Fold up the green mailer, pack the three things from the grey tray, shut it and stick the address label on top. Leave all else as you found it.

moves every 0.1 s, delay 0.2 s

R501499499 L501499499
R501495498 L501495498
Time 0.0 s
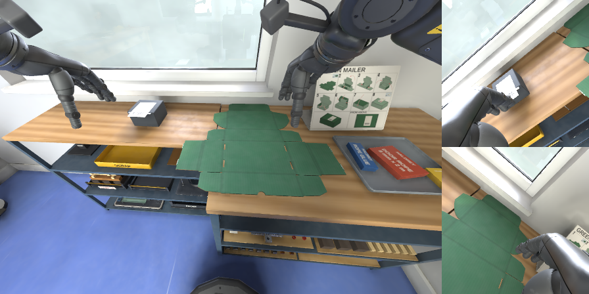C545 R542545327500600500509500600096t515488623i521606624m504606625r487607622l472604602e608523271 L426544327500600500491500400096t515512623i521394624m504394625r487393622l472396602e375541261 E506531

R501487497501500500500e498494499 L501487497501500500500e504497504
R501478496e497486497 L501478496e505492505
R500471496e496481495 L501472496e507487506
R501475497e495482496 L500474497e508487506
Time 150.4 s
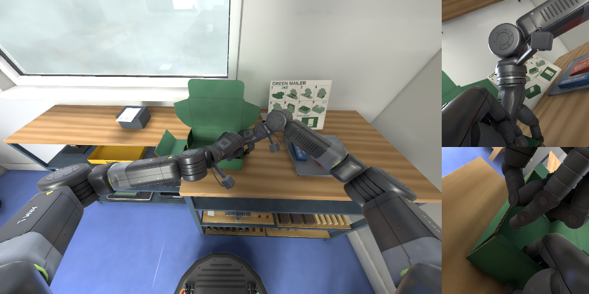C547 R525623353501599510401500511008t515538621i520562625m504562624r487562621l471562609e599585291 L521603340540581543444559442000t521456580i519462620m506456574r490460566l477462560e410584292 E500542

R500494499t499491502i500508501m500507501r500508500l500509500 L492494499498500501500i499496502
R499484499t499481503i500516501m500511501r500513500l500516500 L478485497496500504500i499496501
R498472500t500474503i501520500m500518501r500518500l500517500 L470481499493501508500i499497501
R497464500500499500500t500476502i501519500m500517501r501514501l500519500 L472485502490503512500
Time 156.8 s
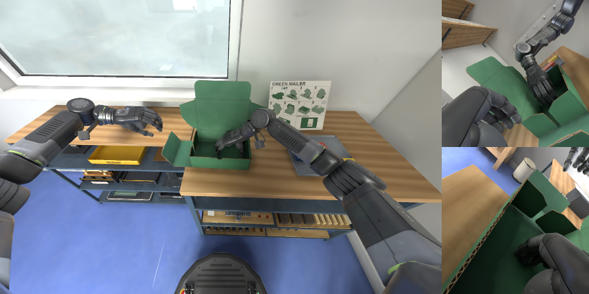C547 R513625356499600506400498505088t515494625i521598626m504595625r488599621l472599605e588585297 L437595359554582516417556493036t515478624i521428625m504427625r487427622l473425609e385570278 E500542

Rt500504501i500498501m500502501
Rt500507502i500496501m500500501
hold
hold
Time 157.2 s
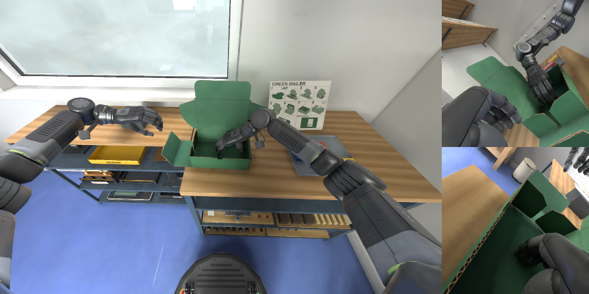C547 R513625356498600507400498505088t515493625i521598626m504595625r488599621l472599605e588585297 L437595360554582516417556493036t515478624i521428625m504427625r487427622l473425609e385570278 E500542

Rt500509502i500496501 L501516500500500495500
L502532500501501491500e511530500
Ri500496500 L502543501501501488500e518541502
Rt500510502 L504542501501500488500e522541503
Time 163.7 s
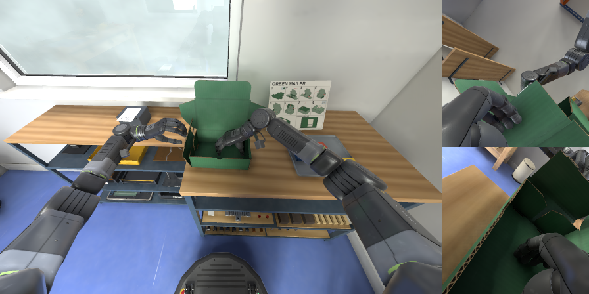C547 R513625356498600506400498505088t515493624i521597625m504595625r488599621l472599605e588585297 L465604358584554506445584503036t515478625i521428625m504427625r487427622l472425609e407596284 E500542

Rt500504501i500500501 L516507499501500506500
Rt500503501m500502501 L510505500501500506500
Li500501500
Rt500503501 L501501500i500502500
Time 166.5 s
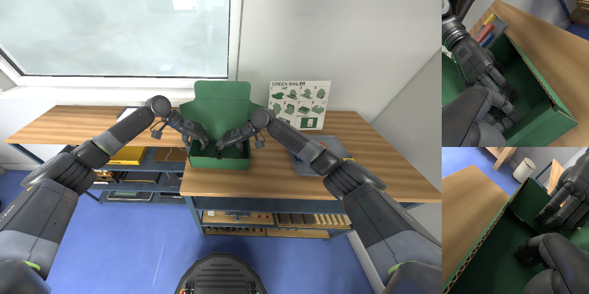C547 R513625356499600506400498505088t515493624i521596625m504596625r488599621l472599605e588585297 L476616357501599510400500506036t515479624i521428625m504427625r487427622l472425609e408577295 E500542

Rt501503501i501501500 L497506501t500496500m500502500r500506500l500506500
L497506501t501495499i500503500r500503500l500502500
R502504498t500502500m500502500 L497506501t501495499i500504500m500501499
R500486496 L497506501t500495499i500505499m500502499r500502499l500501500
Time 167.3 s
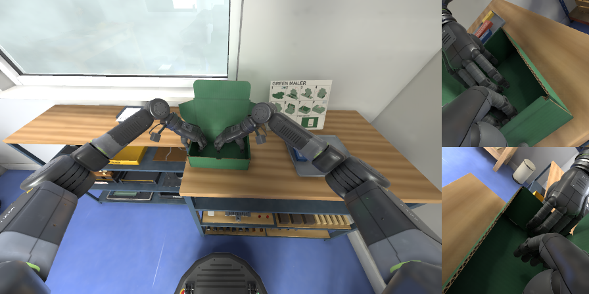C548 R512614354499600505400498505087t515495624i521598626m504598625r488599621l472599605e589581297 L473619357501599510400500506024t515470623i521432624m504431624r487434621l472433609e407578293 E500542

R496462488503509506500 L498505499t500494499i500505499m500503500l500502500
R496471486503512508500 L499503499t500494499i500505499m500503500
R497480485503513509500e520501489 Lt500494499i500506499m500504500l501502500
R497484485504513509500 Lt500493498i500506499m500504499l501502500
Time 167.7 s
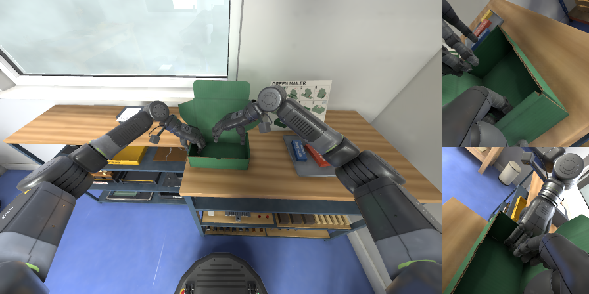C547 R510598349492599510402490517088t515495624i521598626m504598625r488599621l472599605e594577296 L473621357501599510400500506017t516466623i521435624m504434625r487434621l472434609e406578293 E500542

R498488488503510507500 Lt500492498i500506499m500504499l500502500
R499494493502505504500 Lt501490497i500506499m500504499r500501500l500502500
Lt501491497i500506498l500502500
Lt501490497i500507498m500504499l500502500
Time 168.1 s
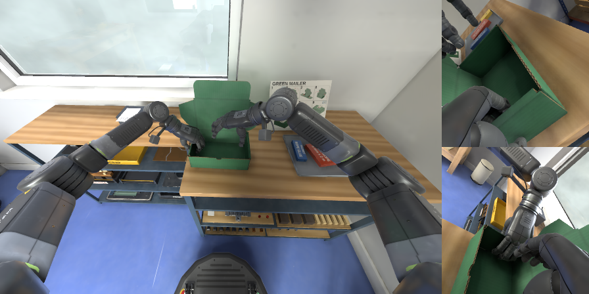C547 R509593345484597516407480530088t515495624i521598626m504598625r488599621l472599605e600578293 L472621357500599510400500506010t515462622i521438624m504438624r487435621l472437609e406578293 E500542

Lt501490497i500508498m500504499r500501500l500502500
Lt501489497i499508498m500505499
Lt501488495i499510497m501505498r500501500l500502500
R500499499 L500499498t501487495i499511497m501506498r500501500
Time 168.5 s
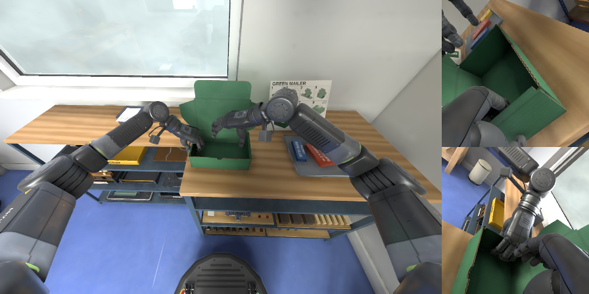C547 R509593345484597516407480530088t515495624i521598626m504598625r488599621l472599605e600578293 L473621357500599510400500506006t516460622i521439624m504439624r487436621l472439609e406578293 E500542

Lt501485494i500511496m501507498r500502500l500502500
Lt501485494i500512496
Lt501483493i500513495m500507497r500502500l500502500
Lt502481492i499513495m500507497r500502500l501502500
Lt502480492i499514495m500508497
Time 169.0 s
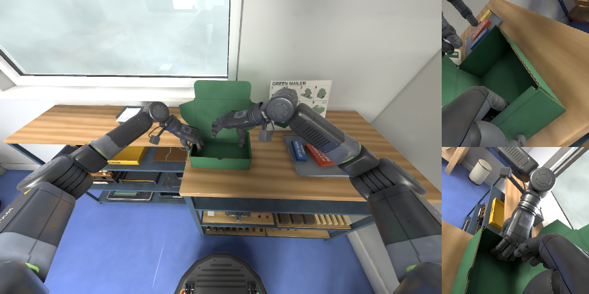C547 R509593345484597516407480530088t515495624i521598626m504598625r488599621l472599605e600578293 L473621357501599510400500506004t516460622i521441624m504441625r487439621l472441610e406578293 E500542

Rt501500500i500501500 Lt502479491r500502500l501502499
Rt518510502i501508497m500504501r500501500 Lt502478490i499515494m500509496r501502499
Rt545534496i502522491m500516499r499509499l499502499 L500499499t502477489i499517493m500510496r501503499
Rt557562479i504533483m500531495r498525492l496509495 Lt502476488
Rt539581460i505535475m500547480r496534485l492516489
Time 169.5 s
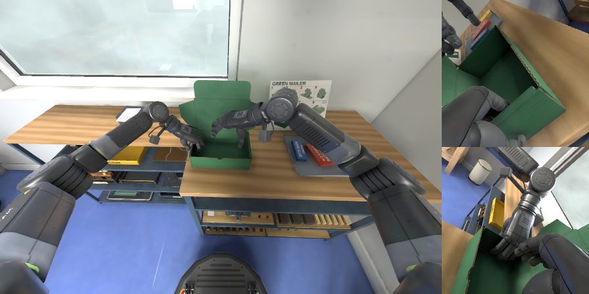C547 R509593345484597516407480530085t534505626i522607623m504604626r487601621l472599605e600578293 L472621357500599510400500506004t516459622i521441625m504441625r488440621l473442609e406578293 E500542

Rt503577454i504524480m500533484r496530484l490521482
Rt481551468i502512488m500517488r497518487l492514487
Rt485520489i500502498m500508492r499508493
Rt495501501i496488512m500498501
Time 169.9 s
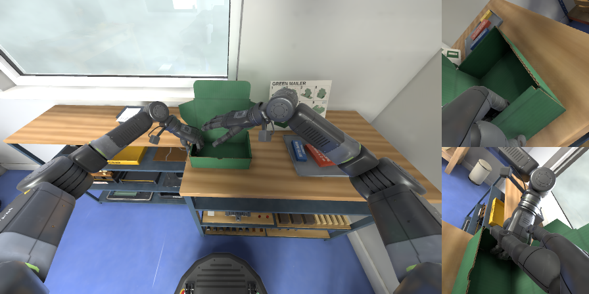C547 R509593345484597516407480530034t568595578i527643598m504647609r483638605l463618592e600578293 L472621357501599510400500506004t516460622i522441625m504441625r488441621l473442609e406578293 E500542

Rt496487510i490460527m499457519r501478514l499496503
Rt487474512i491429528m500409505r503432515l505461515
Rt475461507i495421514m502404467r506405482l514427496
Rt467459495i499447502m503439453r506427454l516429466
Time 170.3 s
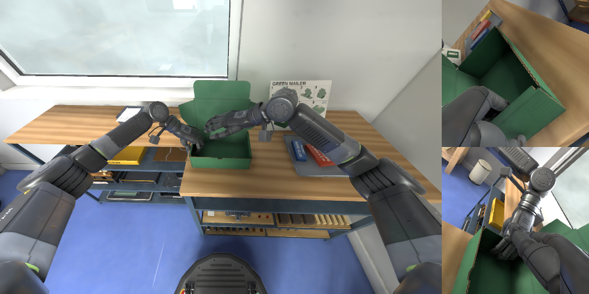C547 R509593345484597516407480530001t556589587i518606624m503604625r484614617l462609599e600578293 L472621357501599510400500506004t516460622i522441625m504441625r488441621l473442609e406578293 E500542

Rt476470493r504467450l505460456
Rt485482493i500494499l505491472
Rt493493497m500499494l504500493
R499500498500502501500t497497498m500500495l501500497 Li498518492m501510495r500501500l500501500
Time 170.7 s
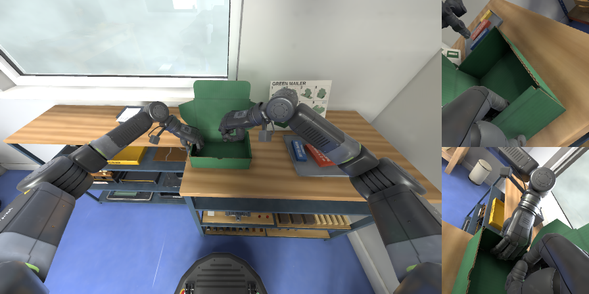C547 R509593345484597516407480530000t524547581i517553626m506543579r490540567l477539562e600578293 L472621357501599510400500506003t516460622i522441625m504441625r488441621l473442609e406578293 E500542

R492501496502507504500t498498499i500495499
R485503494504512508500
R480504492505515511500l500500499
R479503492505516512500
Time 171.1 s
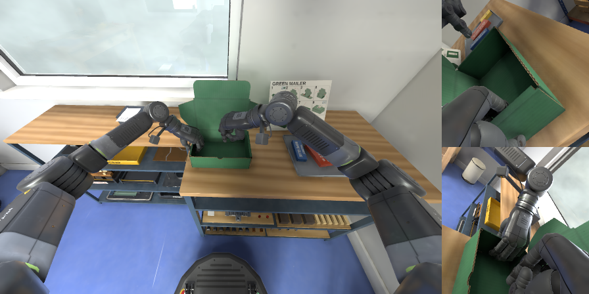C547 R506594345480596520411474537000t521544580i517548625m506543574r490540566l477539560e600581291 L472621357501599510400500507003t515459622i519441625m504441625r488441621l472442609e406578293 E500542

R479503492505516511500 L500499499
R479503492505515511500
R478504492506516511500
R478505492506516511500
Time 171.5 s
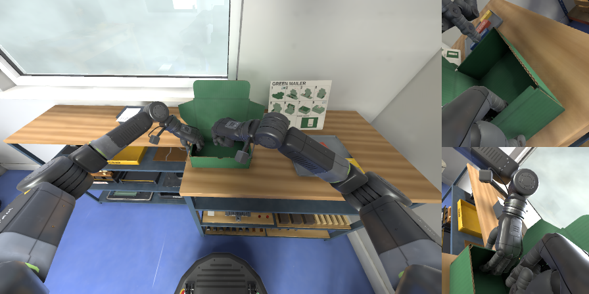C547 R497596342471590531427458553000t521544580i517548624m506543574r490540566l477539560e597591288 L472621357501599510400500507003t515459622i519441625m504441625r488441621l472442609e406578293 E500542

R473507493505516511500
R467510496505515511500
R461517502504510507500
R461523507502505503500
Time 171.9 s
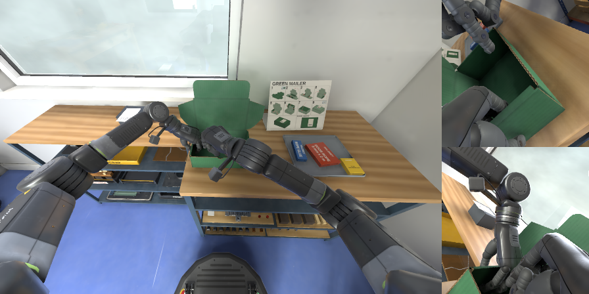C547 R485599340465583544448444564000t521544580i517548624m506543574r490540566l477539560e583607283 L472621357501599510400500506003t515459622i519441625m504441625r488441621l472442609e406578293 E500542

R475521506
R491514503
R501509500501500500500 L501500499
R503510499i500498500 L501501499
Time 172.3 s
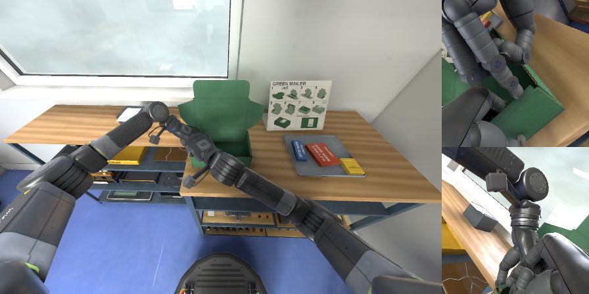C547 R474606343465581547452441565000t521544580i517548624m506543574r490540566l477539560e572613280 L473621357501599510400500506003t515459622i519441625m504441625r488441621l472442609e406578293 E500542

R504512500i500498500 L501502499
R504514501i500498500 L501503499t503477489m501511494r499501500
R504515502i501496499
R504515503i501496499 L501504499
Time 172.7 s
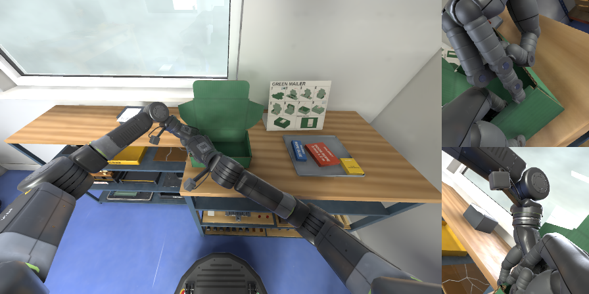C547 R474607343464580548453439564000t521544580i516553626m506543574r490540566l477539560e572614279 L472622357501599511400500506003t515459622i519441624m504441625r488441621l472442609e406579294 E500542

R505515503i501494498
hold
Ri501488496
Ri502485496
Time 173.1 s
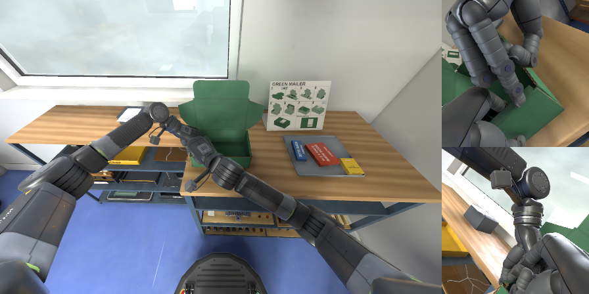C547 R474608343463579549453439564000t521544580i516557627m506543574r490540566l477539560e572615279 L473622358501599511400500506003t515460622i519441624m505442624r487441621l472442609e406579294 E500542

Ri502484495
Lt501488496i501509497m500505498
R505513504 Lt500501500i500501500m500501500r500501500
Ri502487496 Li500499500m500499500r500499500l500499500
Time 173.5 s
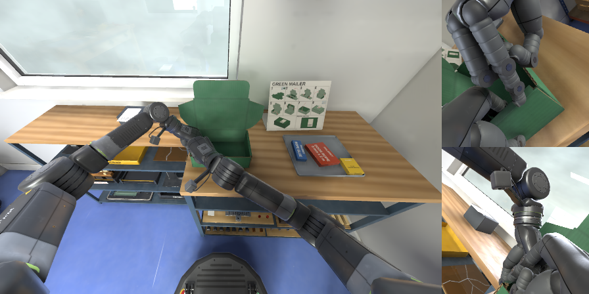C547 R474608343463579549453439563000t521544580i516555626m506543574r490540566l477539560e572615279 L473622357501599511400500506004t515460622i519441624m505441624r487441621l472442609e407579294 E500542

Ri502486495 Lt500501500i499498500m500498500r500498500l500498500
Ri502485495 L500503500t500501500i500498500m500498500r500497500l500497500
Lt500502500i500497500m500497500r500496500l500496500
Ri503484495 Lt500503500
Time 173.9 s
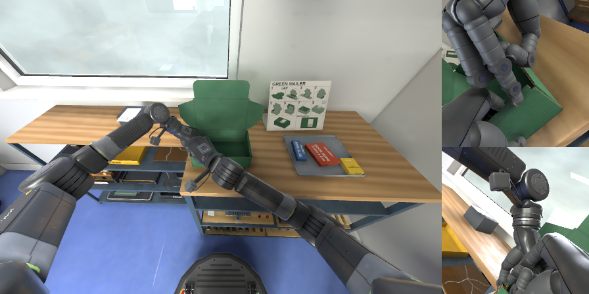C547 R474608343463579549453439564000t521544580i516555626m506543574r490540566l477539560e572615279 L473623357501599510400500506008t514462623i519438625m505439625r487439621l472440609e407579293 E500542

Ri503483494 Lt500502500m500498500
Ri503482493
Ri503481493 Li499500499m500499499
Ri504480492 Lm500500499
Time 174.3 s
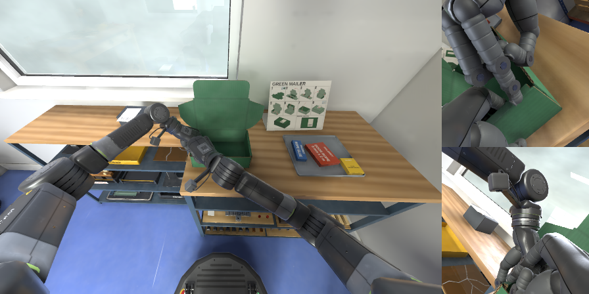C547 R474608343463579549453439564000t521544580i516554626m506543574r490540566l477539560e572615279 L473623357501599510400500506014t514464623i519436625m505436625r487436621l472437609e407579293 E500542

Lm500501500
Ri504479492 Li500501500
Ri504479491
Ri504478491 Li500502500m500502500
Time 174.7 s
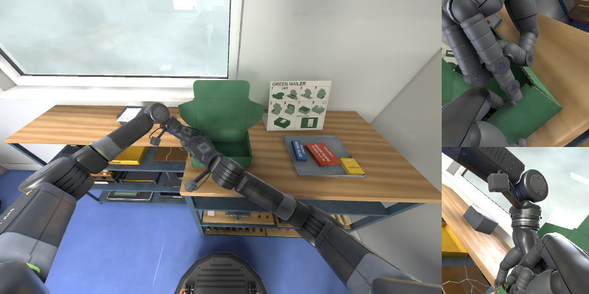C547 R474608343463579549453439563000t521544580i517552626m506543574r490540566l477539560e573615279 L473623357501599510400500506014t514465623i518435624m505436625r487436621l472437609e407579293 E500542

hold
Ri504478490
Ri504479491 L501500501i501502500m501501499
Ri504479490 L501500502
Ri504478490
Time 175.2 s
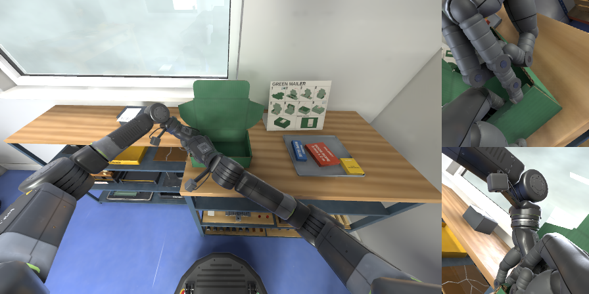C547 R474607343463579549453439564000t521544580i517550625m506543574r490540566l477539560e572615279 L473623357501599510400500506013t514465623i518436624m505437625r487436621l472437609e407579293 E500542

hold
Ri505477489
Lm499501500
hold
R506516501i505477489
Ri505476488 Li499502499
R505510501
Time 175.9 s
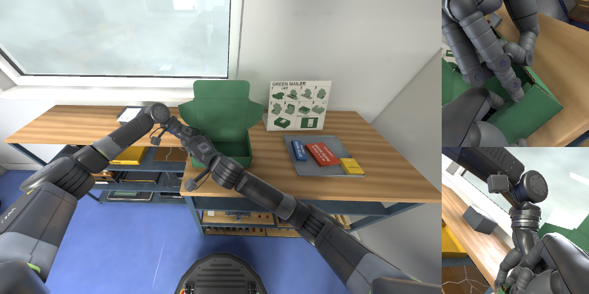C547 R474607343463579549453438563000t521544580i517550625m506543574r490540566l477539560e572615279 L473623357501599510400500506013t514465623i519436625m505437625r487436621l472437609e407579294 E500542

R505502501 Lm500502499
R505493501i505476488
R505487500e502491510
R503488499i503487492
Ri501496497 Lm500500501
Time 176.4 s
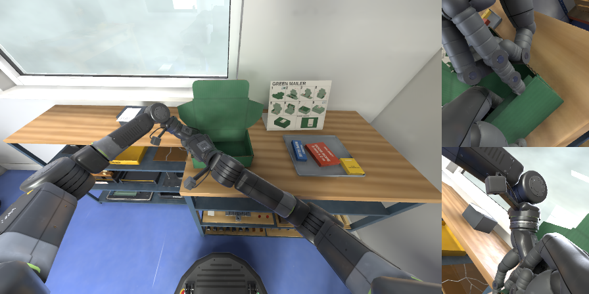C547 R475605343465581548453441565000t521543581i519536620m506543574r490540566l477539560e572613280 L473623357501599510400500506012t514465623i518437624m505438624r487436621l472437609e407579293 E500542

Ri498509504
Ri497513506 Lt500498499m500499500
Ri498510505
R507496497500496500500i499506503 L501492498500498500500t501507500i501494501m500493500r500494500l500491500
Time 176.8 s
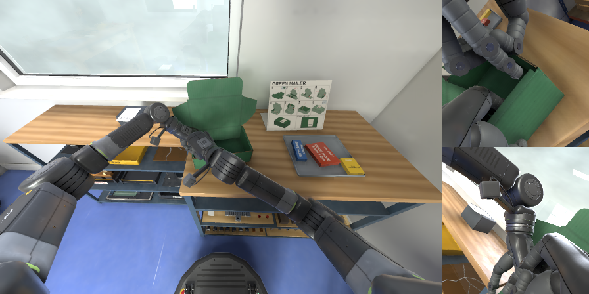C547 R475603343465581548452441565000t521543580i519538620m506543574r490540566l477539560e572612281 L472623357501599510400500506013t515466623i518437624m505438625r487436621l472437609e407579293 E500542

R516491494500489500500 L502478496500493500500t501517501i501485501m500491501r500489500l500488501
R525487495498485498500 L501464494501489500500t501526501i502478501m500485501r501488501l499484501
R530485499494486494500 L501456491501486500500t500530500i504473499m500484501r501485501l500481500
R530486504490490490500 L497458489500484499500t500531497i502480499m500478500r501484501l501483498
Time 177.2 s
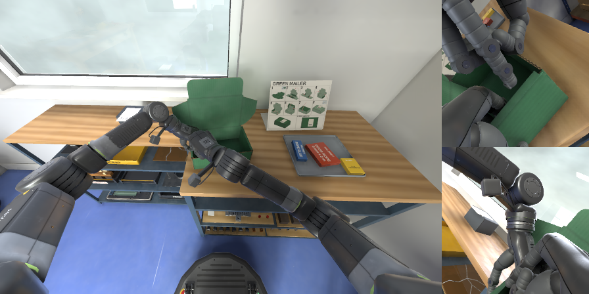C547 R479601341461581544446442560000t521544580i518546624m506543574r490540566l477539560e582606283 L473617356500599510400500500033t516477624i519427625m504430625r487429621l472428610e404576292 E500542

R527488507488494488500 L491466487500483497500t499516500i501487500m500479500r500483500l501486497
R525490509488497487500 L485476486500483495500t499503500i499497500m500487499r500486499l501491497
R525491510488498486500 L482483485500483494500t500495502i500501501e472494477
R529491511488498486500 L480489484501483493500e471495473
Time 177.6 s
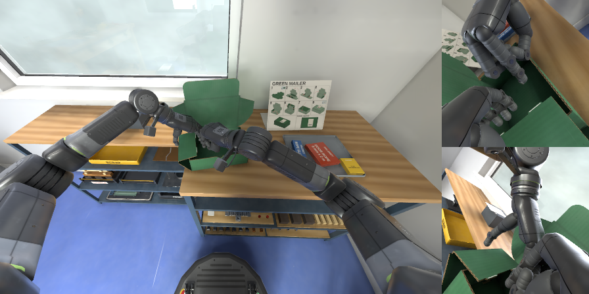C547 R490597343469591528431458560000t521544580i518546624m506543574r490540566l477539560e592590292 L470602352500599511403503477089t515508623i521402625m504405626r488409622l473409609e394572287 E500542

R536491512488497487500 L479492483501483493500i500501500m500501500
R544493511491497490500 L478494483501484493500t500499500
R550495510495496494500 L478494483501484493500
R552498508498496498500 L479494483501484493500
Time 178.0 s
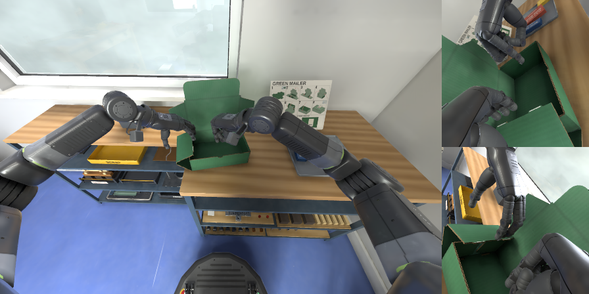C547 R504594347486598511424482562000t521544580i518546624m506543574r490540566l477539560e597579295 L462597346507599513412512454084t515503625i521404625m504404625r488403621l472403606e383570274 E500542

R554500507501496502500e534496477 L479494483501483493500
R553501506502495504500 L479494483500483493500
R554501506503495504500 L478494483500484493500
R554501506502495503500 L483496486500488495500
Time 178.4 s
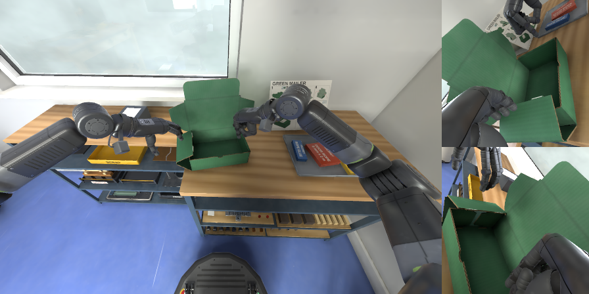C547 R526593351487599509420484558000t521544580i518546624m506543574r490540566l477539560e610577286 L453595339513598517427522435083t515502624i521404625m504404625r488403621l472403606e374567260 E500542

R554501507502496503500 L491498493501494498500
R554501507502496504500
R553502507503495504500 L501499500500500500500
R542500505503496503500
